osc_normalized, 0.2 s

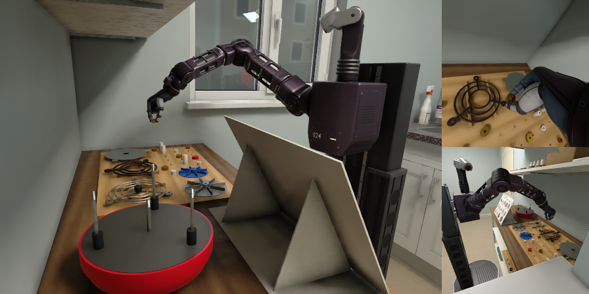R 526 -453 200, 21 13 -97, 53 -85 0, 6, tips 13 24 104, 13 48 106, 5 38 53, -8 35 47, -18 35 43. Base. Camera 878 577 375, -52 -82 -25, -85 53 2

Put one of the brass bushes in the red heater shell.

[0.038, 0.050, 0.011, 0.003, -0.001, -0.017, 1.00, 0.000, 0.000, 0.000, 0.000, 0.000, 0.000, 0.000, 0.000, 0.000, 0.000, 0.000, 0.000, 0.000, 0.000, 0.000, 0.000, 0.000, 0.000]
